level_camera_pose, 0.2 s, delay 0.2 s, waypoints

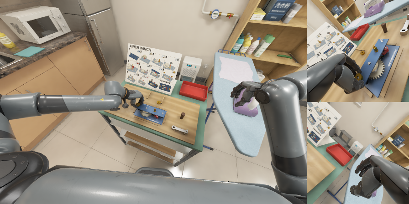R 397 380 307, -1 100 1, 25 0 97, 38, tips 17 19 124, 26 74 125, 6 74 125, -13 40 67. L -101 537 395, -1 100 1, -75 0 -66, 19, tips 17 -29 123, 25 -65 124, 6 -66 124, -13 -40 63. Camera 613, 0 79 61, 100 0 0
R599595327499600501525500597038t500500500i500500500m500500500r500500500 L475634349499600501425500434019t500500500i500500500m500500500r500500500

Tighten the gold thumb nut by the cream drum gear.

R599595327500600500525500597038t499501500 L474635349499600501402499479005t501487497i499507498m500506498r500499496
